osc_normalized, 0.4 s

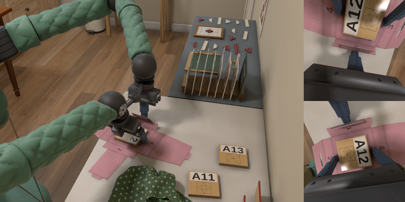R 709 140 16, 5 43 -90, 99 -10 0, 107. L 720 244 31, 0 -3 -100, -99 11 0, 0. Camera 1096 -619 765, -30 76 -58, 93 37 0

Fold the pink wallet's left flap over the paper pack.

[0.000, 0.001, 0.000, 0.000, 0.000, 0.000, -0.95, -0.013, -0.117, 0.017, -0.133, 0.020, 0.001, 1.00]
